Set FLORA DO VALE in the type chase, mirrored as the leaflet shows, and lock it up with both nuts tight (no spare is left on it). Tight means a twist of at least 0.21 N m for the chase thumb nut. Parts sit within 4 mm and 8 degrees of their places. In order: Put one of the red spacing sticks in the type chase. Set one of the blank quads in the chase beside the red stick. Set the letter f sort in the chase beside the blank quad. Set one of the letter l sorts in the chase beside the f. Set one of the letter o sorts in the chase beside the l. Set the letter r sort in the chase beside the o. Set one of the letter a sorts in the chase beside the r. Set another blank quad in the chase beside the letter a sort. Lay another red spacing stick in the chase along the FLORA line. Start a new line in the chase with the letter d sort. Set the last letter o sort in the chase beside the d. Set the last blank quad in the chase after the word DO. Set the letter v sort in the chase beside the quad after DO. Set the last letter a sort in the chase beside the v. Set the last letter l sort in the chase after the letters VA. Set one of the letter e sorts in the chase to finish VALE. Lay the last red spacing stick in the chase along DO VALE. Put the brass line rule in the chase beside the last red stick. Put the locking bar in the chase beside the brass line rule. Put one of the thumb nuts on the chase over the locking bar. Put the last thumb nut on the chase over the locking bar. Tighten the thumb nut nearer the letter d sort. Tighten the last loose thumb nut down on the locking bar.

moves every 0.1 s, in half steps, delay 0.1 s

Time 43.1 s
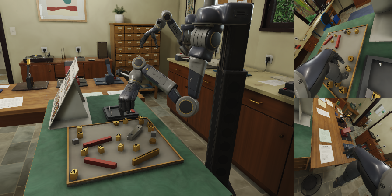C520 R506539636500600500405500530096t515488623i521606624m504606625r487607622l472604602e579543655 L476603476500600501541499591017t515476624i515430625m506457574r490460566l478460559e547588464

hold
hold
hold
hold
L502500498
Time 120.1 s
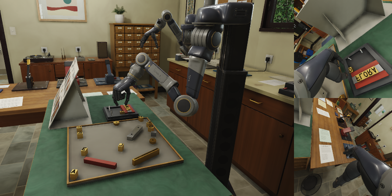C520 R506539636500600500405500530096t515488623i521606624m504606625r487607622l472604602e579543655 L469597497501600500594499534017t515476624i515431626m506457574r490460566l478461559e544586460

L506500493502494502500
L511500486503482503500
L527498471505458503500
L541498456507434504500
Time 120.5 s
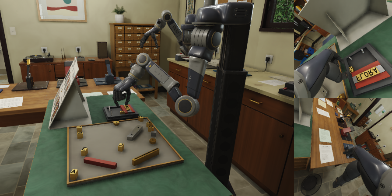C520 R506539636500600500405500530096t515488623i521606624m504606625r487607622l472604602e579543655 L470597495499600501592500539017t515476624i515431626m506457574r490460566l478461559e546587461

L549500445508416508500
L551500446508412510500
L539500462506438508500
L521500478503466503500e507506516
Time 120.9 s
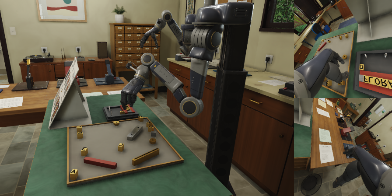C520 R506539636500600500405500530096t515488623i521606624m504606625r487607622l472604602e579543655 L479597485492600505555500583017t515476624i515431626m506457574r490460566l478461559e552590467

L511500486500478502500e506506526
L511500488500482502500e513506534
L513500489502482502500e515504534
L513500489502482502500e513504532
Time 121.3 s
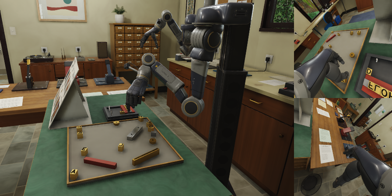C520 R506539636500600500405500530096t515488623i521606624m504606625r487607622l472604602e578543655 L482597482489599505538500592017t515476624i515431626m506457574r490460566l478461559e555591473

L513500487500482502500e513502532
L513500487500482502500e514502530
L511500486502482502500e512500529
L511500486502480502500e510500529
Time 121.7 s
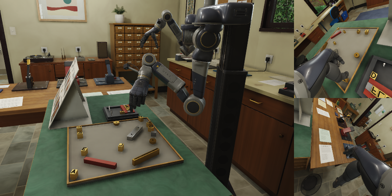C520 R506539636500600500405500530096t515488623i521606624m504606625r487607622l472604602e579543655 L485597479486599503524500597017t515476624i515431626m506457574r490460566l478461559e558591480

L513500487499480504500e510500529
L516500485499478504500e509500531
L516500485499478504500e509498533
L516500485500478502500e507496532
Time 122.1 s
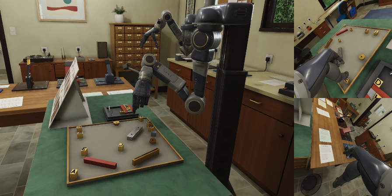C520 R506539636500600500405500530096t515488623i521606624m504606625r487607622l472604602e578543655 L488597476483599501508500600017t515476624i515431626m506457574r490460566l478461559e560592486

L514500485502478502500e505494532
L514500485502476502500e504494530
L515500487499476504500e504496530
L516500485499478504500e504496528
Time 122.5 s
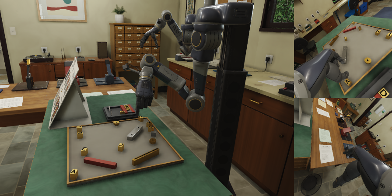C520 R506539636500600500405500530096t515488623i521606624m504606625r487607622l472604602e579543655 L490597473481598499491500600017t515476624i515431626m506457574r490460566l478461559e562590493

L521500478499464504500e501490541
L537500461496434507500e494480570
L548504449493414511500e484468597
L551508448493410511500e469452610
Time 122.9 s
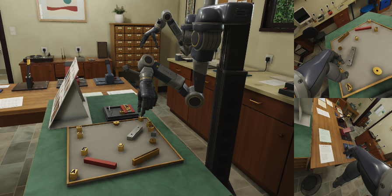C520 R506539636500600500405500530096t515488623i521606624m504606625r487607622l472604602e579543655 L496597467479597490459500591017t515476624i515431626m506457574r490460566l478461559e562588503

L545518455492422508500e460448594
L532532468493444505500e470462561
L519534480495466503500e480476534
L508520490498486502500e489484520
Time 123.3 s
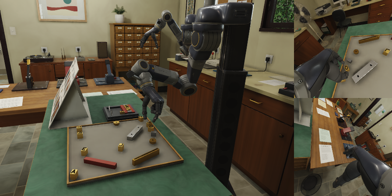C520 R506539636500600500405500530096t515488623i521606624m504606625r487607622l472604602e578543655 L505601458483595474417500555017t515476624i515431626m506457574r490460566l478461559e555579522

L503508497e495490513
L502502498500500500500
hold
hold
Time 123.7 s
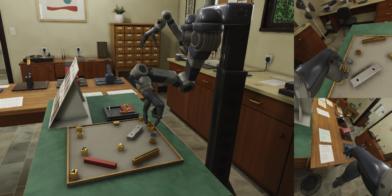C520 R506539636500600500405500530096t515488623i521606624m504606625r487607622l472604602e578543655 L506604457484595472413500550017t515476624i515431626m506457574r490460566l478461559e554576525

hold
hold
L501500496
hold
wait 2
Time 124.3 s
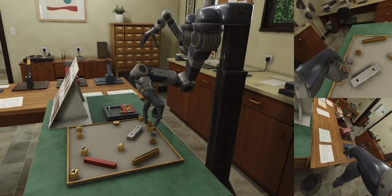C520 R506539636500600500405500530096t515488623i521606624m504606625r487607622l472604602e578543655 L506604456484595472413500550017t515476624i515431626m506457574r490460566l478461559e554576525

L502506498500498500500e499494506
L502514498500496500500e495488513
L502520498500494500500e492484519
L502524500500494500500e489480522
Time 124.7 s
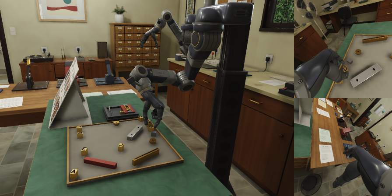C520 R506539636500600500405500530096t515488623i521606624m504606625r487607622l472604602e578543655 L506606456485595472412500548017t515476624i515431626m506457574r490460566l478461559e553575526

L502518500500496500500e491480521
Le493484515
hold
L500500498
